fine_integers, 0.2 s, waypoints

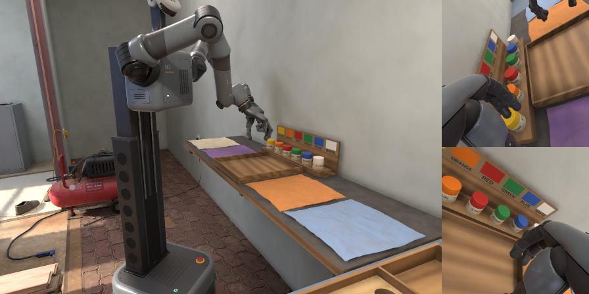R 443 164 953, 2 -9 -100, 92 39 -2, 54, tips 16 11 124, 27 82 125, 6 82 125, -13 40 67. L 338 438 949, 0 0 -100, -92 38 0, 54, tips 17 -12 124, 27 -82 125, 6 -82 125, -13 -40 67. Base. Camera 800 -999 1218, -41 88 -25, 91 42 -1
44327,16407,95296,16917,25631,-981,5381,1631,1130,12388,2671,8153,12471,560,8169,12475,-1310,4026,6687,33767,43805,94920,-17449,26046,16,5382,1691,-1154,12391,2673,-8189,12517,560,-8182,12490,-1312,-4036,6658,0,0,0

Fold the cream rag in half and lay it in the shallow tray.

43670,16358,95644,16876,25585,-907,5414,1642,1140,12387,2703,8088,12470,560,8095,12471,-1327,4024,6697,33106,43735,95166,-17414,25988,-47,5372,1697,-1144,12389,2703,-8255,12517,560,-8187,12486,-1313,-4047,6657,-8292,-17,75
